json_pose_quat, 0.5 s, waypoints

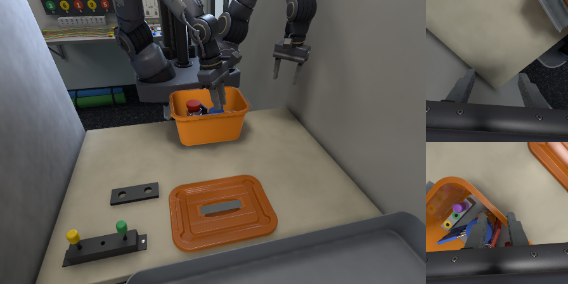R 422 22 183, 17 17 -97, 67 -74 -1, 30. L 360 302 207, 0 0 -100, -81 -59 0, 65. Base. Camera 1025 -209 557, -72 25 -64, 32 95 1
{"right": {"position": [0.422, 0.022, 0.183], "rotation": [0.051, -0.926, -0.358, -0.112], "gripper": 0.030}, "left": {"position": [0.360, 0.302, 0.207], "rotation": [0.003, 0.891, -0.454, 0.000], "gripper": 0.065}, "base": [0.000, 0.000, 0.000]}

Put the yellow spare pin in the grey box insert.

{"right": {"position": [0.519, -0.131, 0.172], "rotation": [0.021, -0.977, -0.177, -0.115]}}
